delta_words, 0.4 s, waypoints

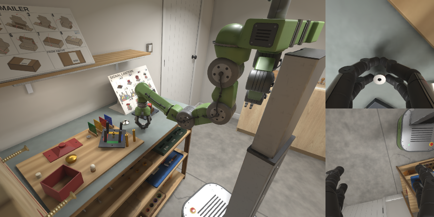R 696 546 1121, 0 100 0, -76 0 -65, 126, tips 18 -74 147, 18 74 147, -18 74 147, -18 -74 147. L -107 609 886, 0 100 5, -100 0 -4, 0, tips 19 6 146, 18 -7 146, -18 -18 147, -18 18 147. Base. Camera 635, 1 48 88, 100 -3 0

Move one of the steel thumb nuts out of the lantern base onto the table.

R right 0 tipaway 0 L down 3 near 2 tipaway 0 open 1t500498499i500504498m500505498r500495498 B500500500
